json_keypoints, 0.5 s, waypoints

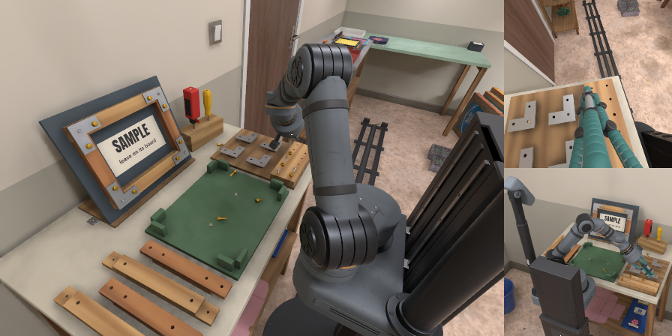R 344 -357 79, 1 -72 -70, -83 -39 39, 12. Base. Camera 124 487 582, 32 -72 -62, -89 -46 7
{"arm": {"points": [342.6, -271.1, 162.6, 357.0, -350.8, 72.6, 330.8, -363.3, 85.0]}, "base": [0.0, 0.0, 0.000]}

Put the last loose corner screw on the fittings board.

{"arm": {"points": [332.1, -277.9, 140.5, 345.3, -361.9, 54.6, 319.7, -371.9, 65.5]}}
